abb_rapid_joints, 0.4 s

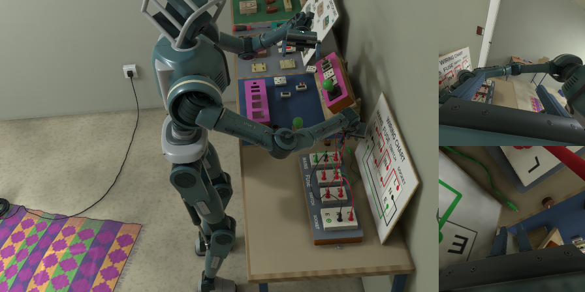R joints 62 16 -71 53 79 -57 143, 620 -47 899, 22 45 -87, -91 42 -1, 20. L joints 42 30 -21 102 -59 75 -42, 431 59 1230, -15 -99 -7, -98 14 14, 110. Torso joints 487. Base. Camera 200 -1568 2320, -5 73 -68, 100 -2 -9
T_ROB_R: MoveAbsJ [62.3,15.7,-70.5,53.3,78.8,-57.5,143.5], vmax, fine, tool0;
T_ROB_R: g_MoveTo 20.4;
T_ROB_L: MoveAbsJ [41.8,30.3,-21.2,102.1,-59.0,75.0,-41.6], vmax, fine, tool0;
T_ROB_L: g_MoveTo 110.0;
Set_torso [487.2];
Set_base [0.0,0.0,0.0];

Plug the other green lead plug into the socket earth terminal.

T_ROB_R: MoveAbsJ [57.8,16.7,-72.1,52.9,81.0,-49.6,126.4], vmax, fine, tool0;
T_ROB_R: g_MoveTo 23.9;
Set_base [0.1,0.0,0.0];
